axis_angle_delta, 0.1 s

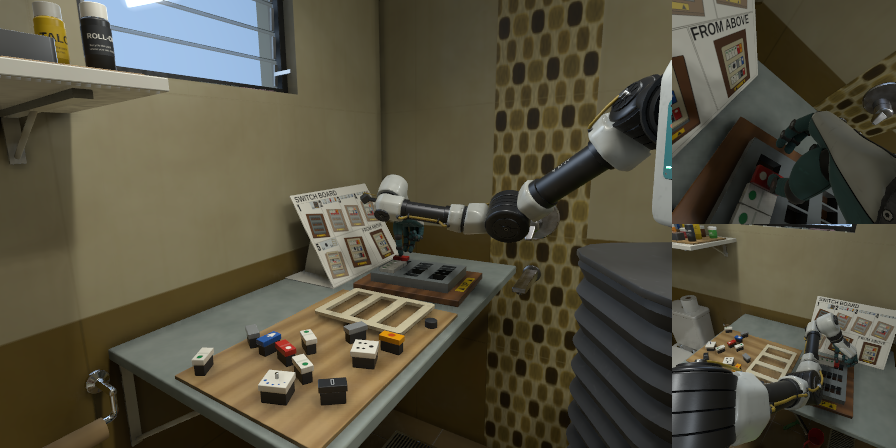R 425 -625 82, 0 0 -100, -45 -89 0, 37, tips 15 21 124, 24 72 125, 7 72 126, -10 40 64, -21 39 58. Base. Camera 461 584 393, 14 -97 -18, -99 -14 -4

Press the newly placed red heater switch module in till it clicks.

position: -0.1 0.1 -1.7; rotation: 0.07 0.98 -0.17 0.2; gripper: 3.6; thumb: 0.0 0.1 0.0; index: 0.0 0.0 0.0; middle: 0.0 0.0 0.0; ring: 0.0 0.0 0.2; little: 0.1 0.0 0.1
base: 0.0 0.0 0.0
